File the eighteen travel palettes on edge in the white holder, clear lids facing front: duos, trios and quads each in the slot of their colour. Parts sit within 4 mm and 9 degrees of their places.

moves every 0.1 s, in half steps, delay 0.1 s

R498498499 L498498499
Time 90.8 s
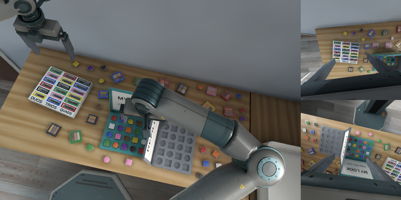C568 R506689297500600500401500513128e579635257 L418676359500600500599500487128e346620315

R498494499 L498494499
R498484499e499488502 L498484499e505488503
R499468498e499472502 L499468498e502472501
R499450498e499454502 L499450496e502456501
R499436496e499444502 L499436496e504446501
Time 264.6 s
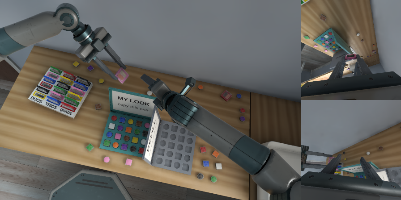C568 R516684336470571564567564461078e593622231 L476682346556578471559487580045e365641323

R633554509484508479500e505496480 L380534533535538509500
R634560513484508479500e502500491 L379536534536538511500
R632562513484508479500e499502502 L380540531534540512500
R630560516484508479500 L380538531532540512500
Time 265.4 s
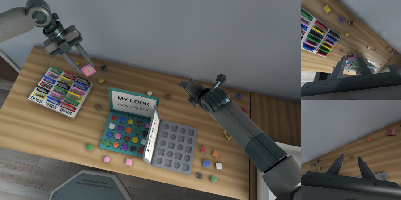C568 R557704342491585553574541446058e593623230 L440694357536591482588474541045e345640321

R630560516486510477500e489502538 L380540531527542516500
R632562515486510477500e487506545 L380540531525544516500
R630560516486510479500e484512552 L381540529523544517500
R630562516486510479500e482514556 L382540531523544517500
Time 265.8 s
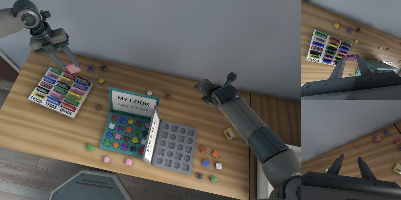C568 R578714345504589546575528440058e592623235 L422700362525596487596477516045e337639318

R630562516486508479500 L382542531521544517500
R628564516486508477500 L384546530522546519500
R625568519488508476500 L385552528520546520500
R617570521488510476500 L391558526518546520500
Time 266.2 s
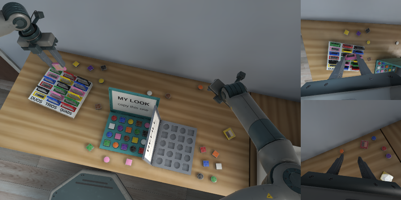C568 R595723347514591539575516436058e590625241 L406706366515599493599485493045e331639316

R605572522490508478500 L407566524515542519500
R586568521491508480500 L423570520513538517500
R562558517492506486500 L446562514510528514500
R540542512495504489500 L467548507507520511500
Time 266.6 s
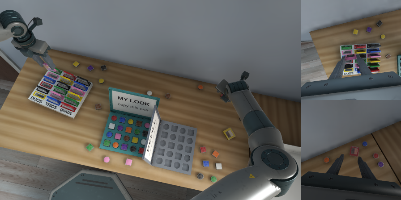C568 R613736351526591532573503432058e583633254 L391718370503600499595497468045e326642313

R520524507 L482530501
R509510502
hold
hold
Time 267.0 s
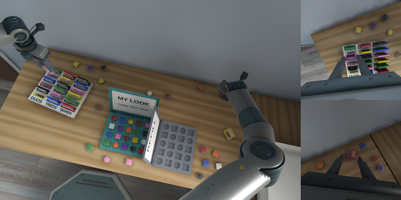C568 R616739352529591531573501431058e581636258 L389722370500600501593500464045e325644313

hold
R500502500 L498508499
R502508499500502500500 L498518499
R504518501 L498536501e511514501
R505524503 L498550501
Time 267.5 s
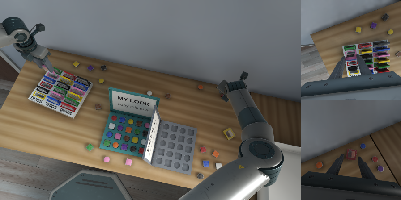C568 R616740352529591531572500431058e581637258 L389723370500600501593500464045e325644313

R507528504499502498500 L498558501
R508528506 L498558499
R507522504 L498550499
R505514503 L497542497
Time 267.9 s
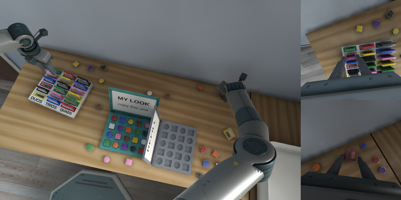C568 R618745353530591530572500430058e578641261 L389732371500600501593500464046e327649313

L497532497
L498518499
hold
hold
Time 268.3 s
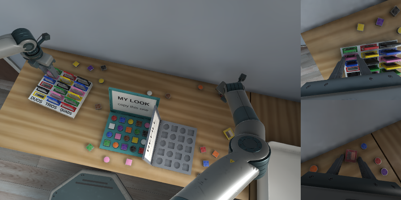C568 R618746354530591530572500430058e577642262 L389737371500600501593500464045e328651312

hold
R498498499500500500476 L499500498500500500510
L499500498500500500508
hold
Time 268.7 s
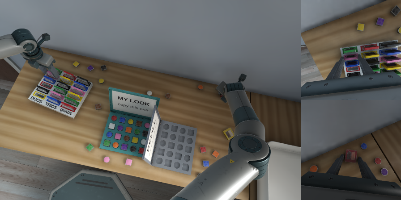C568 R618746354530591530572500430045e577642262 L389737371500600501593500464054e328651312

hold
R495492497500498500500 L499492498
R492482494500496500500 L499482498499498498500
R482462486499490502500 L501462498499496496500
R470438479497482505500e527452468 L505440497496490493500
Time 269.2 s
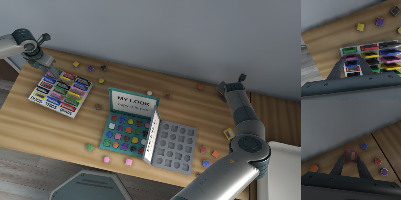C568 R618746354529591531572500431045e579641261 L389736371501600501593500464053e327651312

R454420473494470510500 L514418492493482489500
R440410468495460512500 L529404491490474484500
R427410467493454514500 L544402485487468481523e502466508
R415412468496450516500 L560406483484464477500e509470510
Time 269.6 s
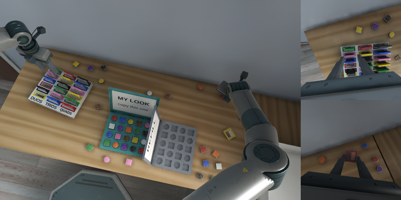C568 R611734350521592532582502443045e585631251 L392724370507600498596493474053e326646313

R408418470498448515500 L571414478482462478500
R400424472500448516500 L582424475480462478500
R395430476502448516500 L590432473478462479500
R391436477504448515500 L596438471478462479500
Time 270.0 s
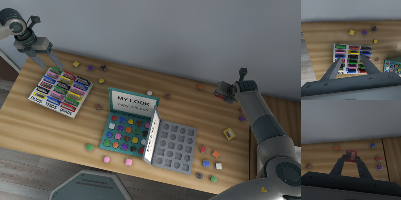C568 R597722345504594534594508467045e590627241 L403712367519598491598480495076e328643314

R387440480506446515500 L598444471476462479500
R385444480508448514500 L600448470474462480500
R383446481510448514500e509492477 L602452470473462482500e545504515
R383450481512448513500 L604456469473462482500e545504515
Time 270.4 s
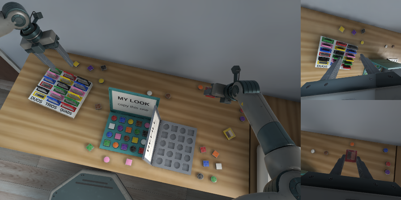C568 R583714343490593536599515491045e591626237 L416704363531594485595472515076e332643316

R382452483516448512500 L605458467471464483500e547504515
R382454483518450514500 L605458469471464483500
R382454483520450513500 L605460467469466483500
R381454481520452513500 L605462469469466483500
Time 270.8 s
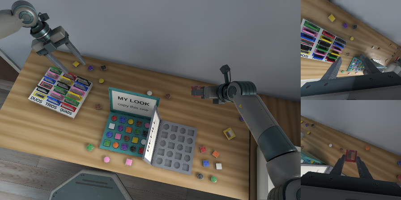C568 R563706340471588538595521523045e593625232 L435697358544587478585468541076e341644319

R381454481522452513500 L605462469467468484500
R382454483524454512500 L605460469465468484500
R382456483526454512500 L605462467465468486500
R382456483530456513500e500506500 L605460467464470487500e558514508
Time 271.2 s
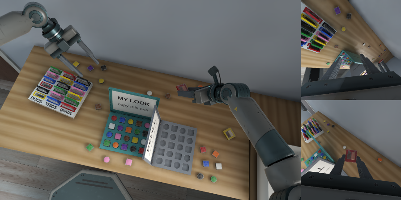C568 R547701338458582539586523545045e593626230 L450692354554580472575469558076e346646320

R382454483532456512500 L607462466464470487500e558512508
R382454483532458512500 L605462467462472487500
R383454487534460512500 L607464466462472489500
R382456489534460512500 L606466464460474490500
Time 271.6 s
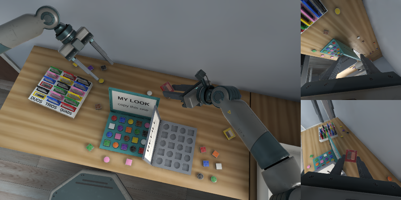C568 R527693335442571539569518570045e594628229 L469686349565568466561480576076e357648321

R381458496536462511500 L606472462462476489500
R381460504536466511500 L603478459465478491500
R390464512532472510500 L593486459469482492500
R406468518525480508500 L575490464478488493500
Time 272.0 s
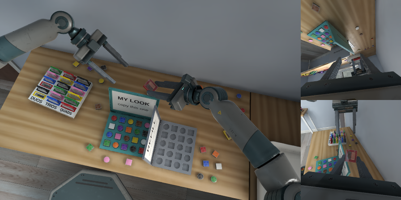C568 R509687335431560539553507584045e592631234 L485682344572558462550494586076e367652321

R428476517516488506500 L555496471486492495500
R455484512e490498532 L532496481493496498500
R475490507504496501500e493498520 L514498490498498499465e515500500
R486492502 L503496495
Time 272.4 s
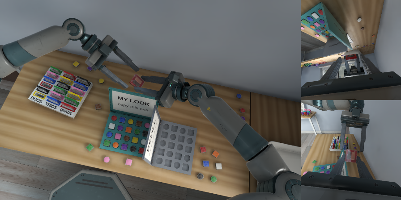C568 R499684337426555539547501588045e591632238 L494681340575553461546500589074e371654321

hold
hold
hold
L499498498500500500494
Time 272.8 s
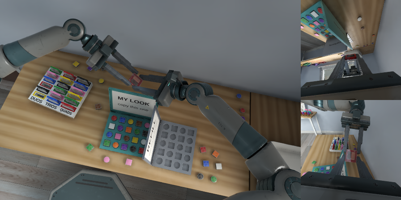C568 R498684338426555539547500588045e590631239 L494681340575553461546500589045e371654321

hold
hold
R493498498500500500511
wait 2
R498498499
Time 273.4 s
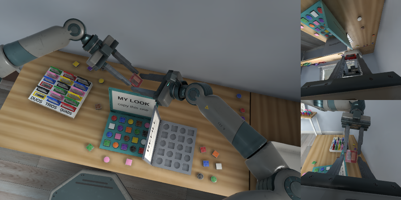C568 R498684338426555539547500588056e590631239 L495681340575553461546500589045e371653321

R499498498500500500518 L495498497
R507494494 L486498502502500499500
R518490489499500498500 L473500509504502501500
R538486480495502495500 L449502517511506501500
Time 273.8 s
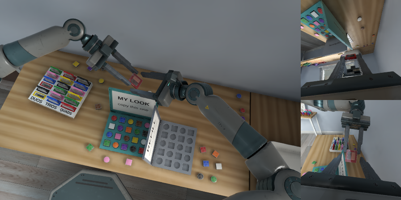C568 R498683338426554539547500589074e590631239 L494681340575553461546500589045e371654321

R559486472492504494500 L426506525517510504500
R584492466485506489500 L406510528528516505500
R602504461482508486500 L395516525535520507500
R614520460477510483500 L388522523540524510500e436474500
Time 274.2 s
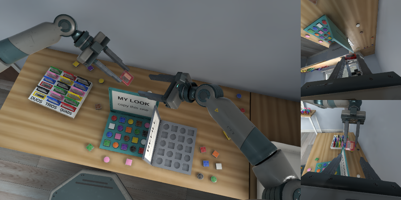C568 R510682333429560537549504587074e593629231 L481683344571560463552490585045e362652321

R620534461475512482484 L385526519542526512500e434472499
R620546463474512480500 L385528517542530512500e437472498
R623552464474512478500 L384530516540532512500
R621556465476512477500 L384532514539532515500
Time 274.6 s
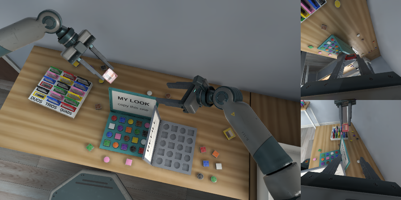C568 R526687328437570533554509584074e594628226 L466687347564570468563477574045e354649321

R623558466476514477500e505494486 L383534512539532515500
R621560466476516477500e502494491 L383532512537534515500
R621558466476516477500 L383532512537534515500
R621560465476516477500 L383532512535536516500
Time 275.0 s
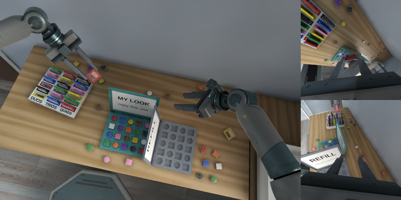C568 R548698323449582527562514577058e595627221 L446693349552582474578468554045e341645318

R621560465477516477500 L385534511534536518500
R621560465477516477500 L385534511532538519500
R621560466479516474500 L385534511532538519500
R621558466479518474500 L385534511530540519500e447486481
